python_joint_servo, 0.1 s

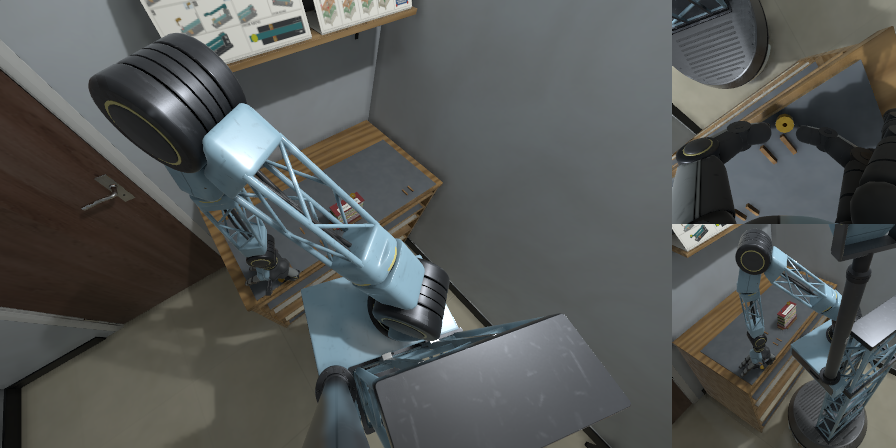R joints -50 43 0 136 -31 0 11, 326 324 836, 0 0 -100, 32 95 0, 30, tips 0 -28 158, 30 125 157, 0 25 160, -30 122 159. Torso joints 601. Base. Camera 5 185 1736, 48 -14 -87, -28 -96 0
arm.servo_j([-0.880, 0.758, 0.004, 2.380, -0.550, 0.008, 0.186])
arm.gripper.move(0.030)
arm.move_thumb(0.000, -0.028, 0.158)
arm.move_index(0.030, 0.125, 0.157)
arm.move_middle(0.000, 0.025, 0.160)
arm.move_ring(-0.030, 0.122, 0.159)
torso.move(0.601)
base.move(0.000, 0.000, 0.000)

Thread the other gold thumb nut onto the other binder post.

arm.servo_j([-0.897, 0.776, -0.013, 2.376, -0.547, -0.013, 0.188])
arm.gripper.move(0.027)
arm.move_thumb(0.000, -0.026, 0.158)
arm.move_index(0.030, 0.125, 0.156)
arm.move_middle(0.000, 0.023, 0.160)
arm.move_ring(-0.030, 0.124, 0.157)
base.move(0.000, 0.000, -0.001)
